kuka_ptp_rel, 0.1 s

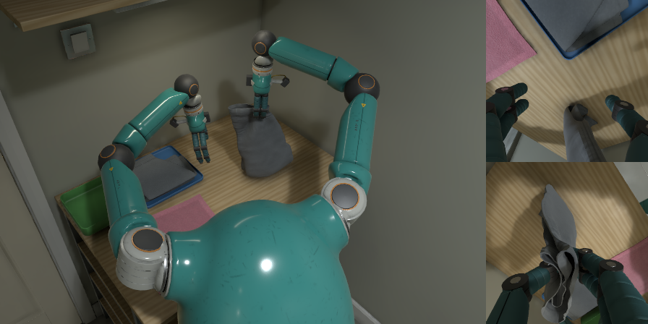R joints 136 68 -87 86 116 -100 -112, 528 -205 1068, -3 0 -100, -94 33 3, 0, tips 0 -10 145, 12 4 147, -12 5 147. L joints 109 31 -52 71 -91 101 45, 553 -30 950, -7 -19 -98, 95 -32 0, 100, tips 0 59 146, 12 -58 147, -12 -58 147. Torso joints 394. Base. Camera -436 239 1820, 68 -28 -67, -35 -94 4

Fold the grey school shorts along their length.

R: PTP_REL {A1 -0.28, A2 0.21, A3 0.14, A4 2.03, A5 0.08, A6 0.86, A7 1.62}
R: GRIP(0.4)
L: GRIP(100.5)
